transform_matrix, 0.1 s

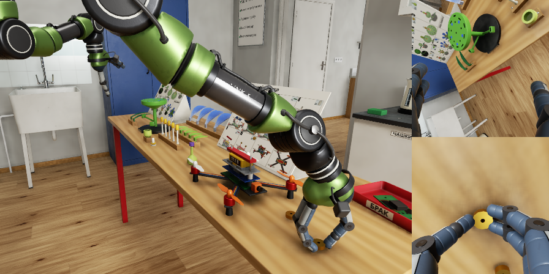R 521 -454 796, -1 1 -100, -78 63 1, 15, tips 0 -16 145, 12 17 146, -12 17 146. L 481 494 1065, 59 41 -70, -58 -39 -72, 126, tips 0 75 145, 12 -74 147, -12 -74 147. Base. Camera 52 -688 1148, 59 76 -27, 79 -62 -1
right matrix: -0.631 -0.776 -0.009 0.521 -0.776 0.631 0.012 -0.454 -0.003 0.014 -1.000 0.796; gripper: 0.015; thumb: 0.000 -0.016 0.145; index: 0.012 0.017 0.146; middle: -0.012 0.017 0.146
left matrix: 0.565 -0.576 0.590 0.481 -0.825 -0.392 0.408 0.494 -0.004 -0.717 -0.697 1.065; gripper: 0.126; thumb: 0.000 0.075 0.145; index: 0.012 -0.074 0.147; middle: -0.012 -0.074 0.147
base: 0.000 0.000 0.000

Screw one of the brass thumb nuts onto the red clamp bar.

right matrix: -0.624 -0.781 -0.010 0.522 -0.781 0.624 0.012 -0.452 -0.003 0.015 -1.000 0.812; gripper: 0.000; thumb: 0.000 -0.007 0.141; index: 0.012 0.010 0.143; middle: -0.012 0.009 0.143
left matrix: 0.565 -0.577 0.589 0.482 -0.825 -0.392 0.407 0.494 -0.004 -0.716 -0.698 1.065
